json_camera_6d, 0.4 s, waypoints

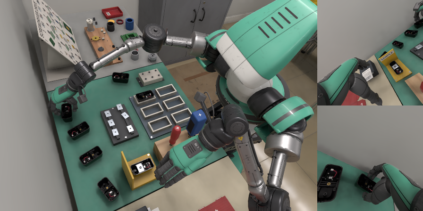R -384 21 887, -12 59 80, -96 14 -25, 46, tips 15 16 124, 24 77 125, 6 77 125, -10 40 66, -21 39 60. L 50 169 609, -11 60 80, 89 -31 35, 96, tips 15 12 123, 21 -106 124, 4 -106 125, -13 -107 122, -28 -104 102. Base. Camera 1584, 11 -59 -80
{"right": {"position": [-0.384, 0.021, 0.887], "rotation": [0.255, 0.799, -0.545, -0.959, 0.138, -0.247], "gripper": 0.046, "thumb": [0.015, 0.016, 0.124], "index": [0.024, 0.077, 0.125], "middle": [0.006, 0.077, 0.125], "ring": [-0.010, 0.040, 0.066], "little": [-0.021, 0.039, 0.060]}, "left": {"position": [0.050, 0.169, 0.609], "rotation": [-0.452, -0.742, 0.494, 0.885, -0.306, 0.351], "gripper": 0.096, "thumb": [0.015, 0.012, 0.123], "index": [0.021, -0.106, 0.124], "middle": [0.004, -0.106, 0.125], "ring": [-0.013, -0.107, 0.122], "little": [-0.028, -0.104, 0.102]}, "base": [0.000, 0.000, 0.000]}

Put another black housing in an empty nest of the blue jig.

{"right": {"position": [-0.384, 0.020, 0.887], "rotation": [0.255, 0.799, -0.545, -0.959, 0.138, -0.248], "gripper": 0.034, "thumb": [0.015, 0.022, 0.124], "index": [0.024, 0.069, 0.125], "middle": [0.006, 0.070, 0.125], "ring": [-0.010, 0.040, 0.066], "little": [-0.021, 0.039, 0.060]}, "left": {"position": [0.050, 0.169, 0.609], "rotation": [-0.452, -0.743, 0.494, 0.885, -0.306, 0.351], "gripper": 0.096, "thumb": [0.015, 0.012, 0.123], "index": [0.021, -0.106, 0.124], "middle": [0.004, -0.106, 0.125], "ring": [-0.013, -0.107, 0.122], "little": [-0.028, -0.104, 0.102]}, "base": [0.000, 0.000, 0.000]}
